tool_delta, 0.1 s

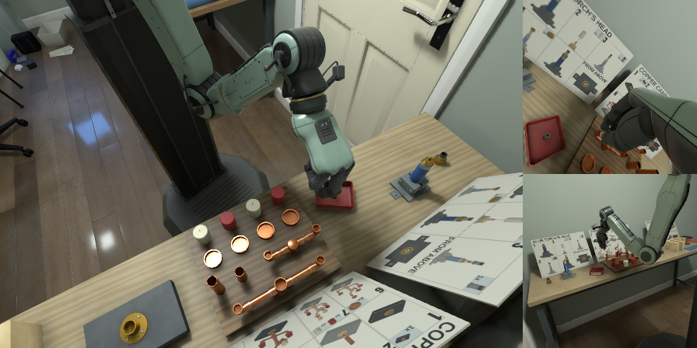R 93 506 311, -12 99 -7, 48 -1 -88, 1, tips 19 47 149, 32 66 150, 8 69 150, -13 51 67. Base. Camera 689, -5 83 55, 100 6 0

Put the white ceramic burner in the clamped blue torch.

R553509491497502485499t501511496i498494498m500495498r500499501 B500500500
